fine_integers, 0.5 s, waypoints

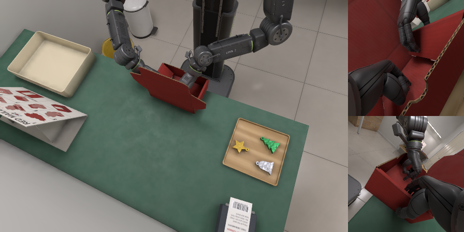R 400 -97 41, 1 13 -99, 5 99 13, 46, tips 13 15 105, 18 74 105, 3 74 105, -10 71 102, -23 63 92. L 389 23 13, 14 -6 -99, -91 38 -15, 0, tips 18 -37 68, 14 -42 105, 5 -36 62, -8 -34 55, -19 -32 50. Base. Camera 778 244 869, -29 -22 -93, -40 91 -9
39994,-9693,4115,735,31308,1968,4577,1313,1531,10450,1762,7381,10529,339,7354,10534,-1027,7122,10228,-2316,6257,9166,38888,2273,1327,-16949,25418,-1934,0,1772,-3729,6766,1417,-4173,10506,478,-3619,6214,-835,-3363,5521,-1896,-3248,5004,0,0,0

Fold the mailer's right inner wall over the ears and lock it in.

40207,-9927,3531,414,31399,725,4141,1273,1978,10451,1764,7570,10557,324,7242,10490,-1027,7142,10237,-2260,6189,9165,38979,2385,654,-16973,25436,-1771,0,1821,-3733,6858,1218,-5461,10701,477,-3619,6206,-833,-3365,5513,-1896,-3249,4996,-6,-5,-3
